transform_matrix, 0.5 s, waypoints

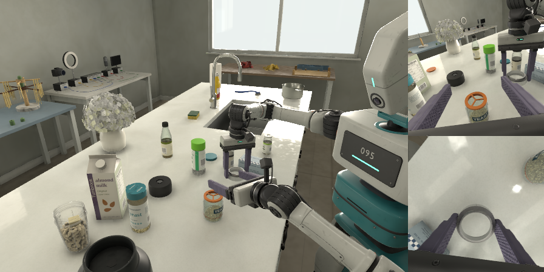R 415 -332 86, 0 0 -100, 100 -6 0, 75. L 532 -146 196, 18 -94 -30, -98 -19 0, 104. Base. Camera 818 551 686, -26 -87 -41, -96 30 -1
right matrix: 0.063 0.998 -0.002 0.415 0.998 -0.063 0.002 -0.332 0.002 -0.002 -1.000 0.086; gripper: 0.075
left matrix: 0.054 -0.982 0.179 0.532 -0.291 -0.187 -0.938 -0.146 0.955 -0.002 -0.296 0.196; gripper: 0.104
base: 0.000 0.000 0.000

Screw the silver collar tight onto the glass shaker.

right matrix: 0.062 0.998 -0.001 0.415 0.998 -0.062 0.003 -0.332 0.003 -0.002 -1.000 0.085; gripper: 0.066
left matrix: 0.079 -0.972 0.221 0.547 -0.327 -0.234 -0.916 -0.162 0.942 0.000 -0.336 0.129; gripper: 0.107
